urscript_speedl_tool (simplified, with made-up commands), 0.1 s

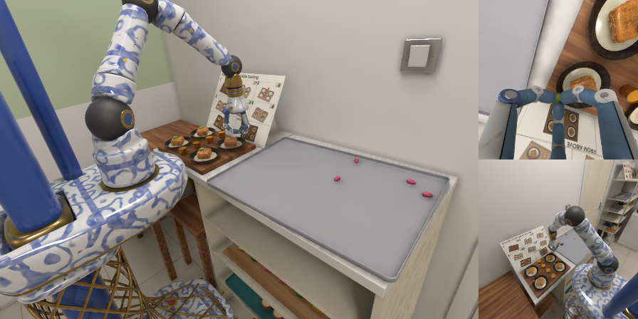R -38 373 949, 1 100 0, -58 1 81, 8, tips 0 -14 132, 11 6 132, -9 5 133. Base. Camera 460, -5 46 89, 99 11 0

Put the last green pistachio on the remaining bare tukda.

speedl(in_tool([0.027, 0.173, 0.051, -0.04, 0.05, -0.59]), a=5)
rq_move(255)
set_thumb([0.000, 0.000, 0.000])
set_index([0.000, 0.000, 0.000])
set_middle([0.000, 0.000, 0.000])
set_base([0.000, 0.000, 0.00])
